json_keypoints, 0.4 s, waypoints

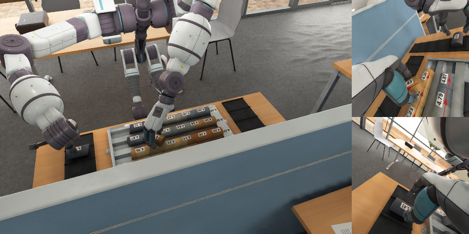R 664 -453 84, -11 0 -99, -99 1 11, 49, tips 21 23 153, 30 92 154, 6 93 155. L 766 -122 106, 0 -3 -100, -73 68 -2, 41, tips 21 -26 153, 29 -87 155, 5 -87 154. Base. Camera 1406 -232 873, -67 21 -71, 31 95 -1
{"right": {"points": [676.8, -453.3, 203.6, 698.1, -453.4, 80.6, 629.9, -452.4, 87.9], "thumb": [21.2, 23.5, 153.0], "index": [30.1, 92.3, 154.4], "middle": [5.7, 92.7, 154.9]}, "left": {"points": [765.5, -118.2, 225.6, 743.6, -101.3, 104.9, 788.2, -142.5, 106.4], "thumb": [21.3, -25.6, 153.5], "index": [29.3, -86.6, 154.5], "middle": [5.4, -87.0, 154.2]}, "base": [0.0, 0.0, 0.000]}

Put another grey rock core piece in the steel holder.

{"right": {"points": [676.4, -453.5, 203.8, 697.8, -453.6, 80.8, 629.6, -452.6, 88.1], "thumb": [21.8, 23.6, 153.0], "index": [30.1, 92.2, 154.4], "middle": [5.7, 92.8, 154.9]}, "left": {"points": [757.5, -196.2, 222.7, 737.9, -190.3, 102.2, 780.8, -206.4, 103.2], "thumb": [23.6, -56.9, 145.4], "index": [29.1, -65.7, 148.8], "middle": [6.0, -75.5, 150.7]}, "base": [0.1, 0.2, 0.000]}
